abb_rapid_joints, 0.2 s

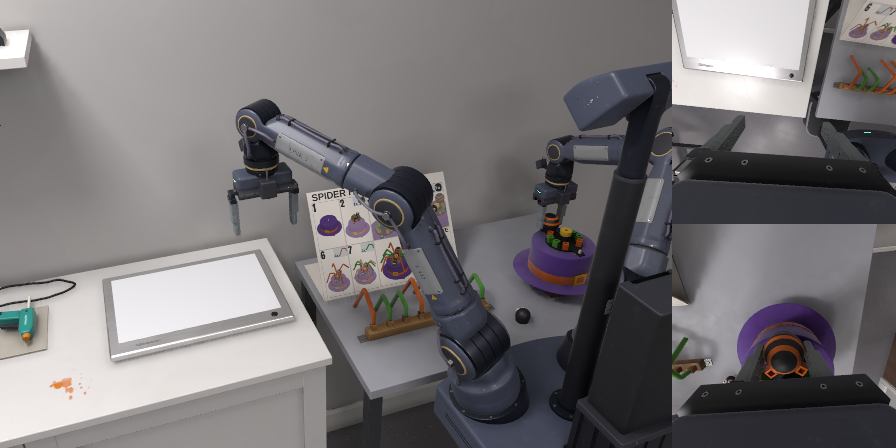R joints 31 28 29 86 -36 71 10, 490 -338 163, 1 0 -100, -3 -100 0, 54. L joints 13 15 -22 47 -11 107 -39, 379 521 402, 0 0 -100, 0 -100 0, 110. Torso joints 464. Base. Camera -728 816 1048, 80 -33 -50, -38 -93 0
T_ROB_R: MoveAbsJ [30.7,28.1,29.4,86.1,-35.6,70.8,9.5], vmax, fine, tool0;
T_ROB_R: g_MoveTo 54.0;
T_ROB_L: MoveAbsJ [13.5,15.4,-22.2,46.7,-11.3,107.2,-38.8], vmax, fine, tool0;
T_ROB_L: g_MoveTo 110.0;
Set_torso [463.9];
Set_base [0.0,0.0,0.0];

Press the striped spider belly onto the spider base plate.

T_ROB_R: MoveAbsJ [31.9,28.2,31.4,85.8,-36.2,72.0,9.9], vmax, fine, tool0;
T_ROB_R: g_MoveTo 44.2;
T_ROB_L: MoveAbsJ [13.5,15.4,-22.2,46.5,-11.2,107.4,-38.9], vmax, fine, tool0;
Set_base [0.1,0.0,0.0];
